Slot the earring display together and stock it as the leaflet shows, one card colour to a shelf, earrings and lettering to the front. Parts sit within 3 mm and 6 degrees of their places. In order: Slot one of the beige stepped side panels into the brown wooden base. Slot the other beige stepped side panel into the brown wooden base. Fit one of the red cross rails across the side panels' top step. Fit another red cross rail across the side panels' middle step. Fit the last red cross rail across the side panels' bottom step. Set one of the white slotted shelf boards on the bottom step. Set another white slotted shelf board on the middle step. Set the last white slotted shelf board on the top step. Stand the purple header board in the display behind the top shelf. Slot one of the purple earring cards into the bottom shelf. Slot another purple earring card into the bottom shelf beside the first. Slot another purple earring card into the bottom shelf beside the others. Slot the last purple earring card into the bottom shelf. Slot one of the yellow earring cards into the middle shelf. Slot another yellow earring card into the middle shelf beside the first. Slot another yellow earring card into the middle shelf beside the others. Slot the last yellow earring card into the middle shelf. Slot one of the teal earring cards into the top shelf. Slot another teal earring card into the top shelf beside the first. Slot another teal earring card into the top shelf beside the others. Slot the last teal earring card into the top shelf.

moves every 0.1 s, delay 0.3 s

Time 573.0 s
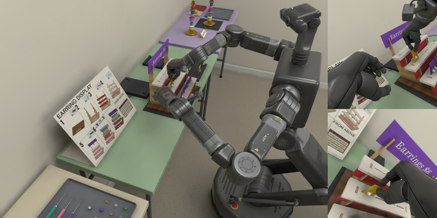C541 R508697538489598515415483550000t516540624i517551625m506545563r490543556l478541551e589655578 L500690485495582557553550432030t515475625i521430626m504431625r487430621l472428609e563682384

hold
Rt502506498i501495498
Rt500501500i501500500
Rt500499500i500501500
Rt500498500i499501500
Rt500498500i499502500
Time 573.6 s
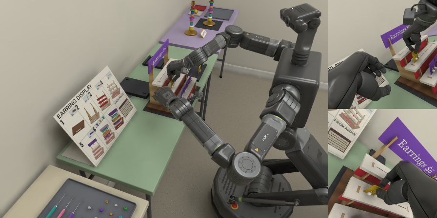C541 R508699538489598515415483550000t516539624i517551625m506545563r490543556l478541551e589656578 L500690485495582557553550432030t515475625i521430626m504431625r487430621l472428609e563682384

Rt501497500i500503500
Rt500492500i499510500m500498503r500498504l500500502
Rt500494500m500497505l500499503
Rt499497500m500499507r500498507l501498506
